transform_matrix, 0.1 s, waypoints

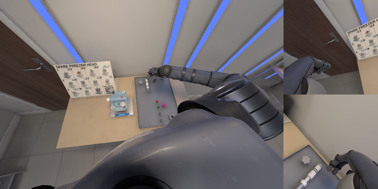R 469 -325 182, 2 0 -100, 99 -12 2, 46, tips 15 16 124, 24 77 125, 6 77 125, -10 40 66, -22 39 60. L 414 449 536, 0 0 -100, -100 0 0, 96, tips 15 12 123, 21 -106 124, 4 -106 125, -13 -107 122, -28 -104 102. Base. Head -29 62. Camera 106 -31 790, 41 -22 -89, -48 -88 0
right matrix: 0.124 0.992 0.017 0.469 0.992 -0.124 0.005 -0.325 0.007 0.016 -1.000 0.182; gripper: 0.046; thumb: 0.015 0.016 0.124; index: 0.024 0.077 0.125; middle: 0.006 0.077 0.125; ring: -0.010 0.040 0.066; little: -0.022 0.039 0.060
left matrix: 0.000 -1.000 0.000 0.414 -1.000 0.000 -0.001 0.449 0.001 0.000 -1.000 0.536; gripper: 0.096; thumb: 0.015 0.012 0.123; index: 0.021 -0.106 0.124; middle: 0.004 -0.106 0.125; ring: -0.013 -0.107 0.122; little: -0.028 -0.104 0.102
base: 0.000 0.000 0.000
head: -0.503 1.089

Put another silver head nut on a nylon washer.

right matrix: 0.425 0.905 0.012 0.491 0.905 -0.425 -0.001 -0.392 0.004 0.011 -1.000 0.156; ring: -0.010 0.040 0.065; little: -0.021 0.039 0.060
left matrix: 0.000 -1.000 0.000 0.415 -1.000 0.000 0.000 0.448 0.000 0.000 -1.000 0.536
base: 0.000 0.000 0.001
head: -0.490 1.084
